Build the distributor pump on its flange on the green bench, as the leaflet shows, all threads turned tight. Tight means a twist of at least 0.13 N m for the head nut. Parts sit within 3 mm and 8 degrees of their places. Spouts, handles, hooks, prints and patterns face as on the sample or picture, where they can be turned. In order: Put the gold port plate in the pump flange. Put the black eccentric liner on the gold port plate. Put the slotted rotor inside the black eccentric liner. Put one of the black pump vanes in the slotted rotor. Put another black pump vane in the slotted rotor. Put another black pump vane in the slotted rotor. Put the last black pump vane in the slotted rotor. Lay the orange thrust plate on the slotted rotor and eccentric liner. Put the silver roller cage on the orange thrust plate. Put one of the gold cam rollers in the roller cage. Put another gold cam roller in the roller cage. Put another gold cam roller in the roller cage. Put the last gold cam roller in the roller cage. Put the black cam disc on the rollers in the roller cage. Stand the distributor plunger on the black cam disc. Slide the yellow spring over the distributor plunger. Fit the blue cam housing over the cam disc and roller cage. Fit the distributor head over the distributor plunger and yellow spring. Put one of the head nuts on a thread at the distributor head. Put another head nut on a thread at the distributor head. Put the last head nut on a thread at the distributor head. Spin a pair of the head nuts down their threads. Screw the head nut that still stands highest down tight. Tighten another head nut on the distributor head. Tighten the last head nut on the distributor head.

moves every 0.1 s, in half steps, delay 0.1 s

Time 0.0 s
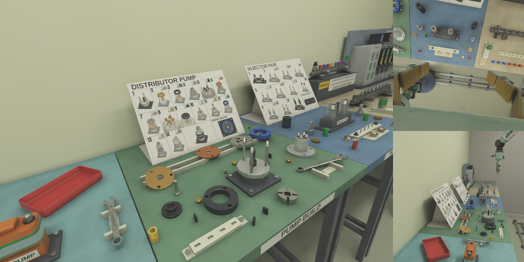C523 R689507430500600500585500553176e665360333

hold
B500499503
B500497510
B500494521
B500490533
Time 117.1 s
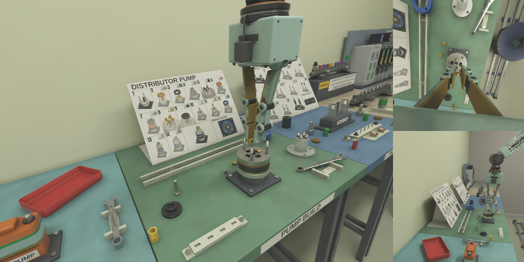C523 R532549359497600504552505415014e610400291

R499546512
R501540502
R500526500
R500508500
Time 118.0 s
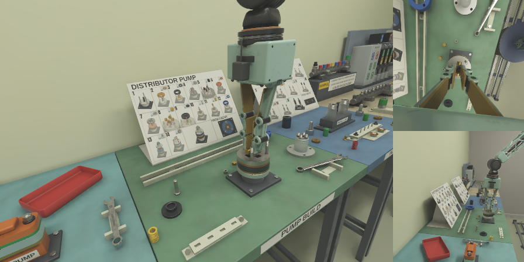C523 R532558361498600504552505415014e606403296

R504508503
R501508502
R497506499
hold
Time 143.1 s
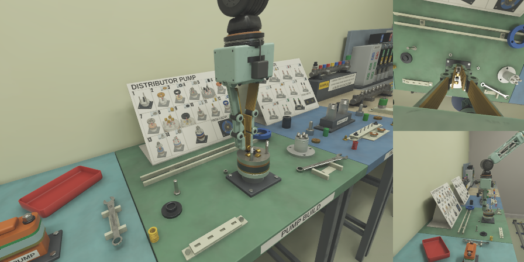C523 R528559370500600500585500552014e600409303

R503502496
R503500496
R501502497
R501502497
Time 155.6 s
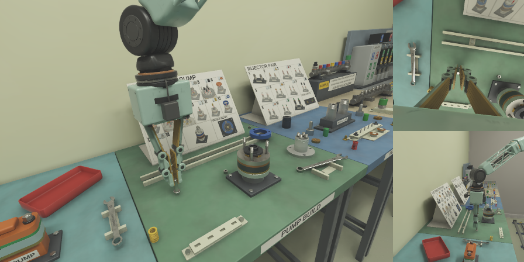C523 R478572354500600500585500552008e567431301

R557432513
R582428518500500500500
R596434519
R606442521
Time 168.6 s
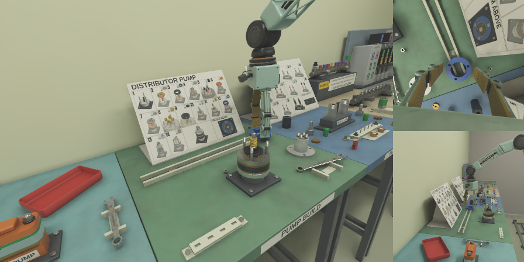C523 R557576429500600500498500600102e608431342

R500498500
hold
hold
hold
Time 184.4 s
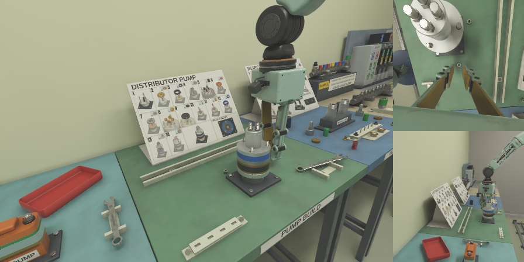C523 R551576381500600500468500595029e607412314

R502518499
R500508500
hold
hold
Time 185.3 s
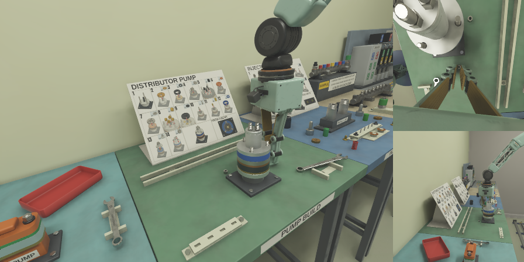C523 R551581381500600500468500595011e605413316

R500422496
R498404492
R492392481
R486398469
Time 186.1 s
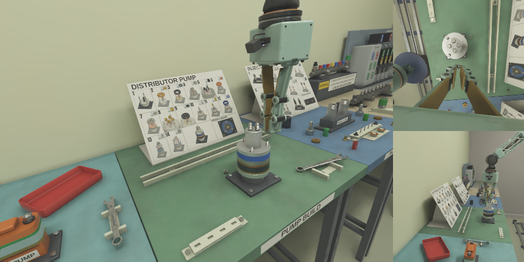C523 R547549371500600501469499595011e615400298

R483506459
R493514483
hold
hold
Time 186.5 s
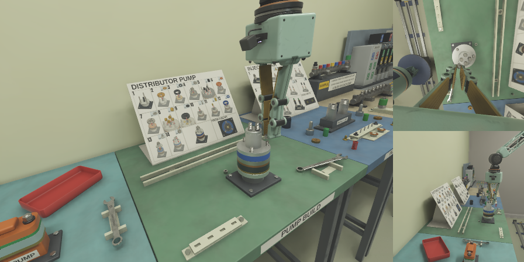C523 R543549361501600501469500595011e614399293

hold
hold
R500508500
R500514500
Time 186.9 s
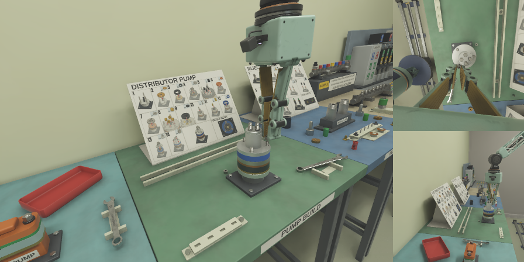C523 R543549362500600500469500595011e614399294

R498518501
R500514500
R500508500
hold
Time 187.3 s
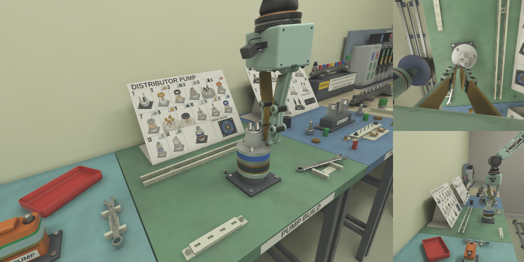C523 R543553362500600500469500595011e613400295

hold
R499502498500518500500
R501502497500540500500
R500502496500560500500
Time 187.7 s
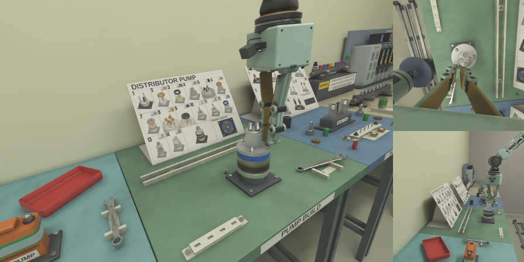C523 R543553361500600500478500597011e613400295

R499502494500574500500
R499502494500578500500
R497502495500574500500
R497502495500560500500
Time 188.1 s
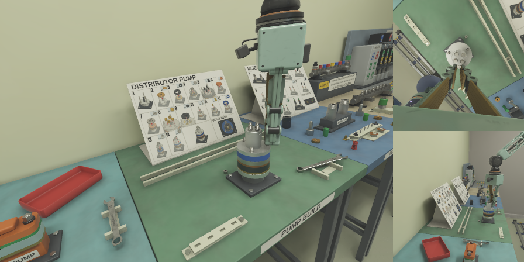C523 R543553360500600500530500595011e613400294

R496502497500540500510
R497500499500520500509
hold
hold
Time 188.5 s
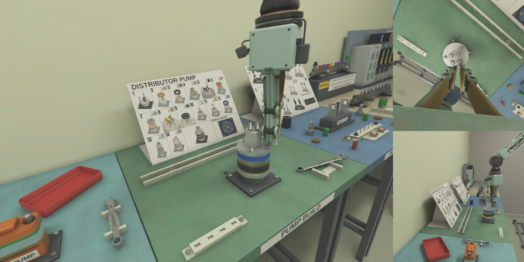C523 R543553360501600500553499585014e613400293

hold
hold
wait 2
R502482499
R502460499
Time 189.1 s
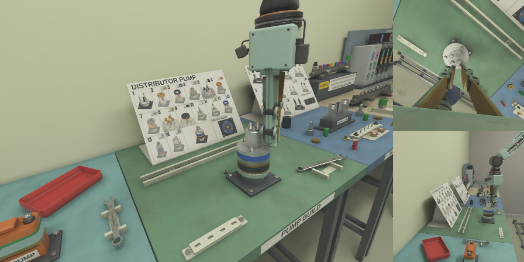C523 R543553360500600500553499585020e613400293

R500430500
R499418503
R501426511500496500500
R502448526500486500500
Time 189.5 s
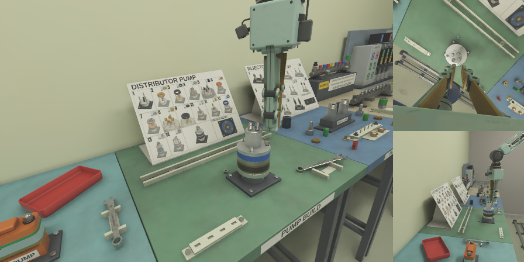C523 R543540360500600501553499585020e617396289

R503476557497468499500
R505496590497450499510
R508516613499438498500
R511526619500432500500
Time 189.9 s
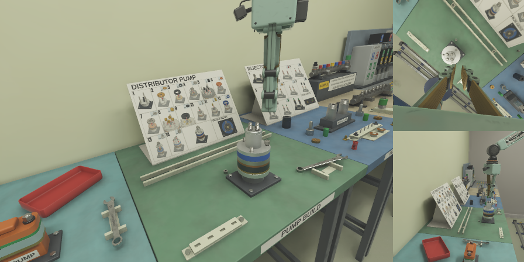C523 R544533371500600500533500594020e618398294

R508534622503430501500
R509540624503432501500
R510540621504432500500
R511542623504432500500
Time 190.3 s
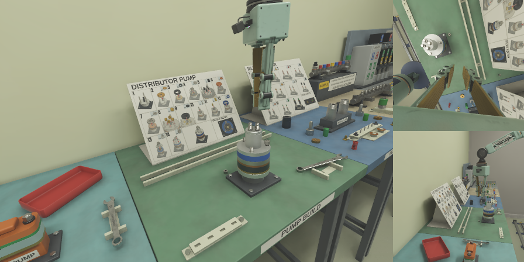C523 R546539395500600498484502599030e613408312

R510542621505432502500
R508542622505434502500
R509544620505434502500
R508548618504434500500
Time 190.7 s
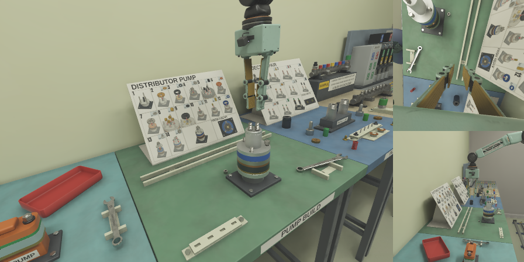C523 R548547421500600498440502580030e609421330

R510552612505438502500
R508556604505444502500
R508554587505452502500
R504556571505460502500
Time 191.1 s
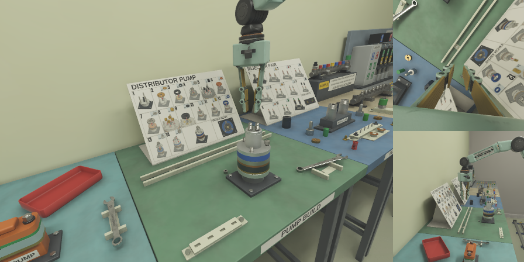C523 R551557443501600498411501546030e607437348

R502560551505472502500
R504560537504482500500
R503548519503490501500
R499528507
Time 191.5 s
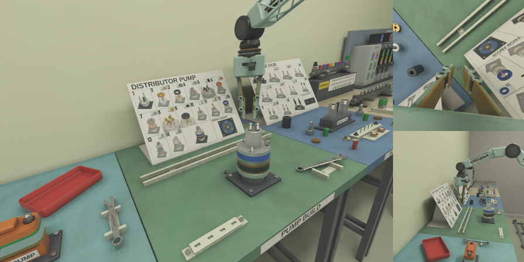C523 R552569455501600499403501525030e605449357

R500510500
R497504499
hold
hold
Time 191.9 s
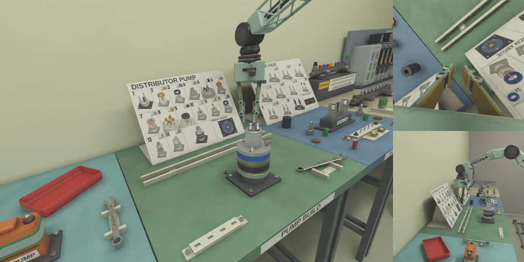C523 R552572456500600500403500523030e605450358

R502518499502512499500
R504536498502524499500
R502544499500520500500
R502534499500510500477
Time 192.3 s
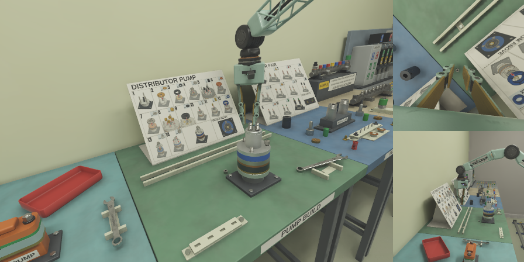C523 R552576456500600500405500531030e604450358

R500520500
hold
hold
hold
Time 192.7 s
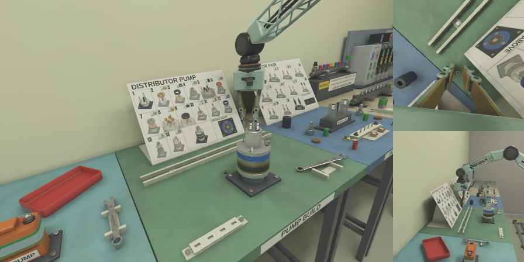C523 R552581456501600500406500535020e604452359

hold
hold
hold
R499478498500500500504
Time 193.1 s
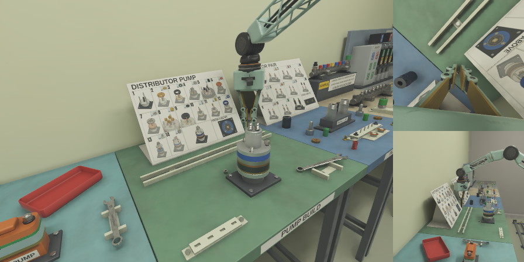C523 R552581456501600500406500535011e604452359

R498456492
R494430467500496500500
R489424440500492500500
R483422414500490500500
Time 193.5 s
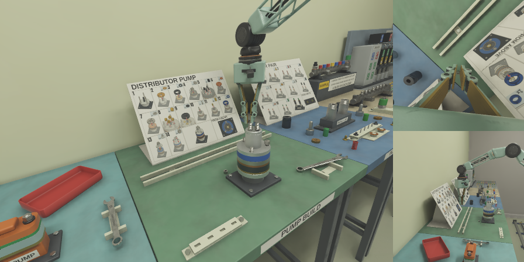C523 R551571451500600501406500534011e605447356

R480430398497488499500
R476440386496486497500
R476444382496486497500
R475450377495486498500
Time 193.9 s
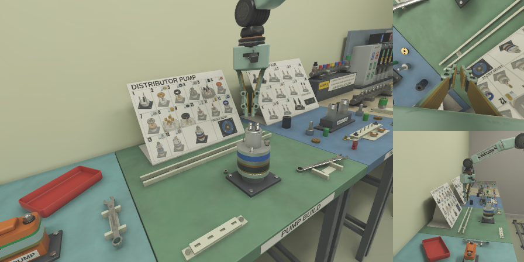C523 R546557430500600503403499525011e606429339

R475452377495486498500
R475454377495486498500
R475454377495486498500
R475454377495484498500
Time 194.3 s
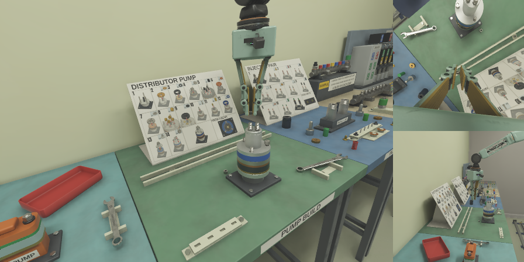C523 R541547404500600503401499515011e608415320

R474454378495484498500
R474456378495486498500
R474458378495486498500
R476464382496486500500
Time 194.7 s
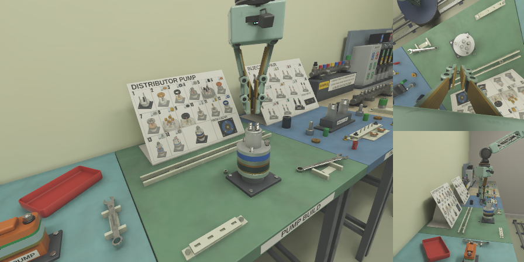C523 R535537379500600503400500504011e610404302

R477472385496486500500
R480486399494488501500
R482504419493490499500
R487532450
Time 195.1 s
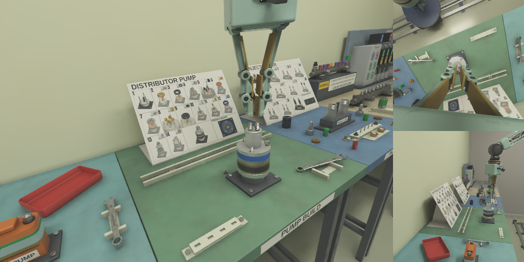C523 R531532356500600503400500495011e613397287

R492556477
R497572495
R500572500
R500552500501500502500
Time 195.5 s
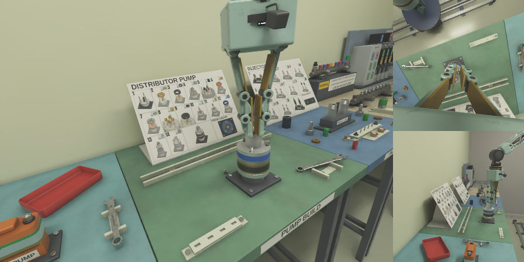C523 R530544351501600499400501493011e609399288

R500530500
hold
R500504500
hold
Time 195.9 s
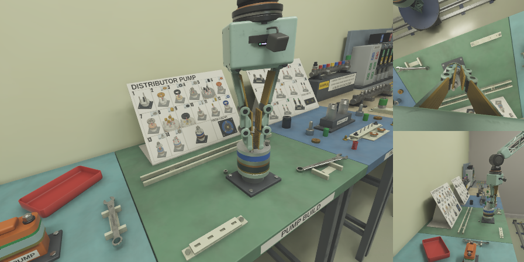C523 R530550351500600500400500493011e607401290

hold
R500506500
R499512498
R499516498
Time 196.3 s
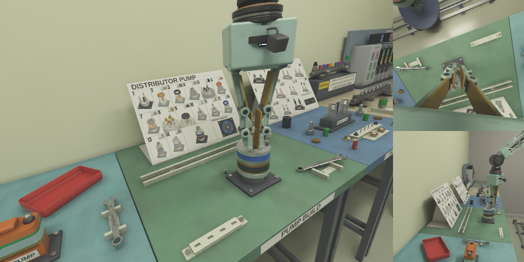C523 R530551351500600500400500493011e607401290

R500514500
hold
hold
R498502501500518500500
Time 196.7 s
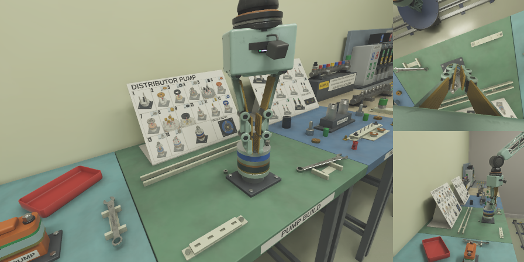C523 R530553351500600500400500493011e606401290

R496502500500540500500
R494502501500560500500
R492502502500572500500
R493502504500578500500
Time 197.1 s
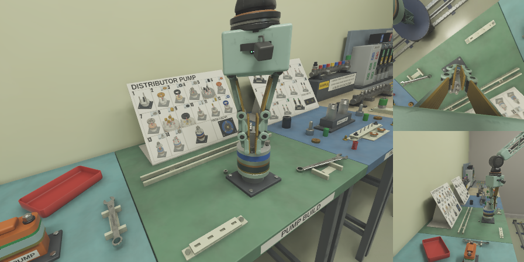C523 R529553351500600500403500525011e605402291

R493502504501576502500
R496502505501560502500
R497502504501540502510
R499502503500520500508
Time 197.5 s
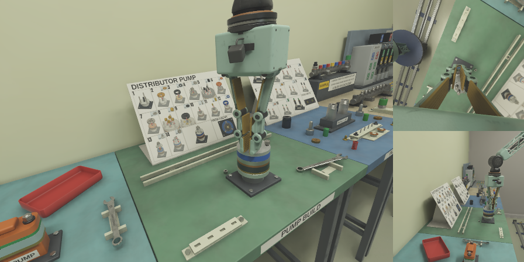C523 R527553352500600500426500568011e604402291

hold
hold
hold
hold
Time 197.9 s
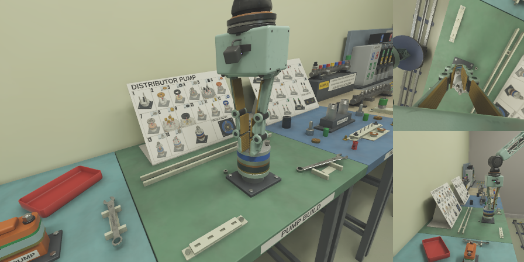C523 R527553352500600500430500572019e604403292

R499478498
R498454501500502500500
R498428501500504500500
R495424507500512500500
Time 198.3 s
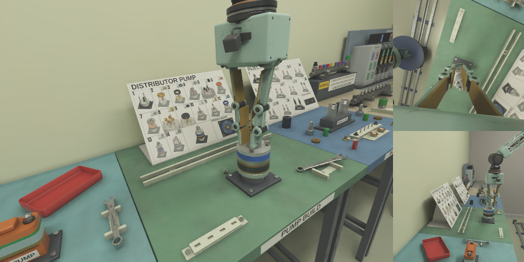C523 R527547352500600500431500572019e606401290

R483436523500540500500
R470462541500568500500
R464492551497584499500
R464506551500586500500
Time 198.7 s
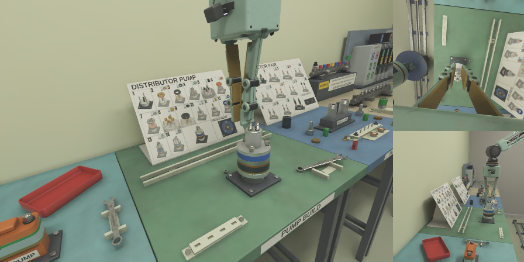C523 R523535358500600500459500591019e608400289

R462528552500586500500
R463552549501586502500
R468574546503576501500
R477582533503556501500
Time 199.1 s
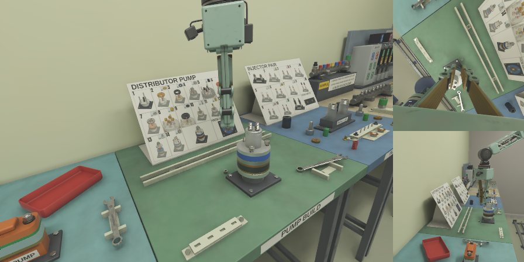C523 R516542368501600499520501598019e599408299

R484582520503536501500
R491586514502522504500
R493586508502514504500
R497582506
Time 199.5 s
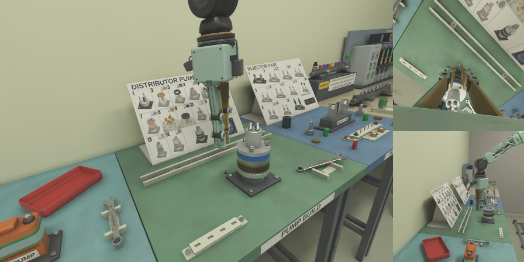C523 R513560373501600499544500590019e591416306

R498568501503502501500
R500544500
R501520497
R500508500501500502500
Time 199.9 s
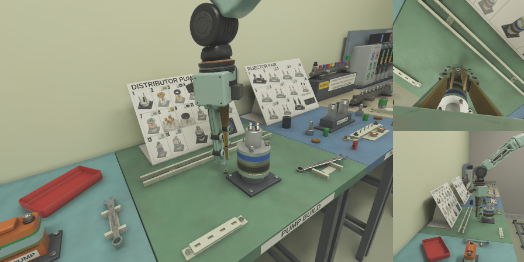C523 R512572373501600500546500589019e586421310

hold
hold
hold
R500518500500506500510
R500534500500510500500
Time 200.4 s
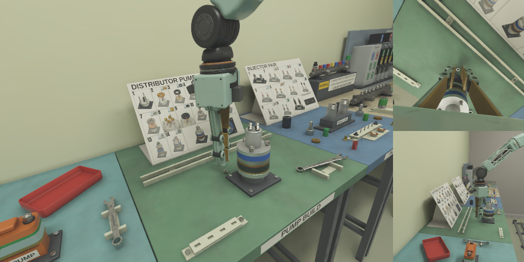C523 R512573373500600500546500589019e586421310

R500542500500508500500
R500532500500504500485
R500520500
hold
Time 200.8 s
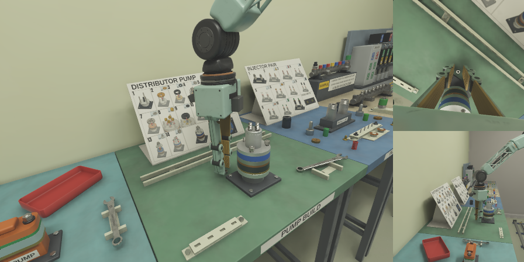C523 R512580373500600500550500586029e584424312

hold
R500500500
hold
hold
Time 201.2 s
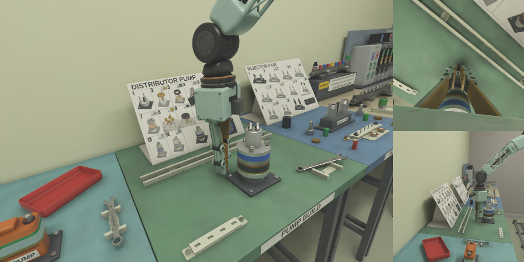C523 R512581373500600500550500586011e584424313

R500500500500500500504
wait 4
R500482500
R500458500
R502428499
R506410499
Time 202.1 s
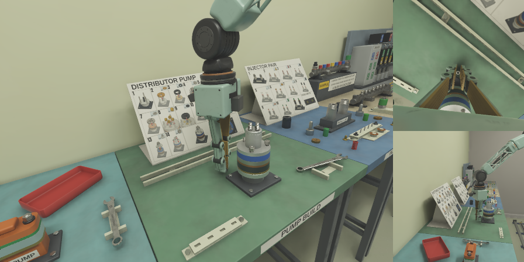C523 R512577373500600500550500586011e585423311

R511396499500502500500
R519398497
R531416495499504498500
R542438494497506499500
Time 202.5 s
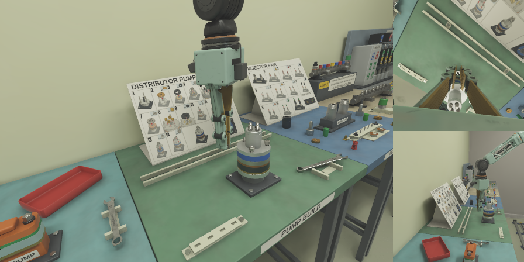C523 R515557373499600501551499586011e593414305

R551466493496508497500
R553488492498508496500
R534504496
R514512497
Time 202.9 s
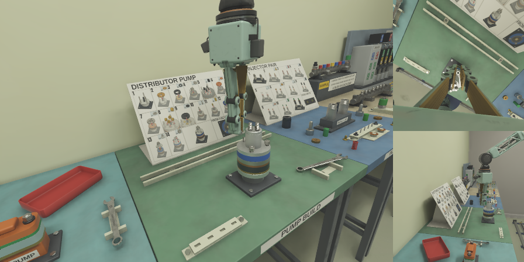C523 R524548371499600500556500583011e602407301

R500510500499500498500
hold
R500500500
hold
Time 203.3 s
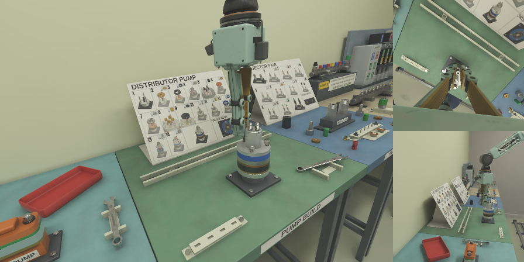C523 R526549371500600500556500583011e602407301

hold
hold
R500506500
R500514500
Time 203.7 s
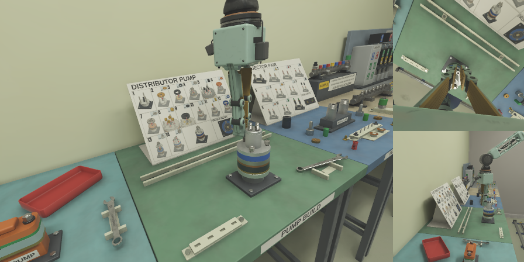C523 R526550371500600500556500583011e602407301

R498518501
R498514501
R500508500
hold
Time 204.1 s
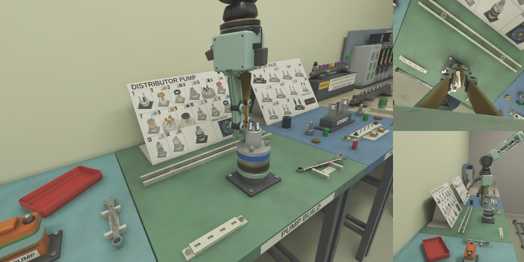C523 R526553371500600500556500583011e601408302

hold
R501500502500520500500
R502500504500540500500
R505500504500560500500
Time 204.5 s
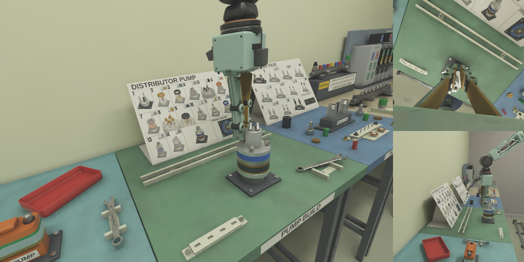C523 R526553371500600500564500577011e601408302

R505500504500572500500
R506500503502578499500
R506500503502576499500
R505500502500560500500
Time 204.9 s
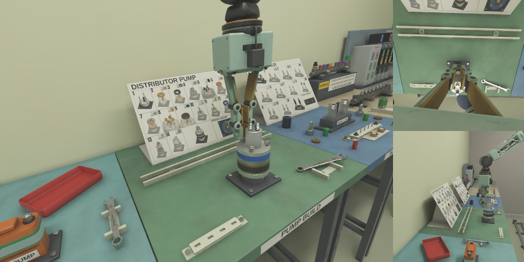C523 R527553372500600500594500535011e602408303

R503500501500540500540
R502500499500520500540
R500500500500506500540
R500500500500500500540
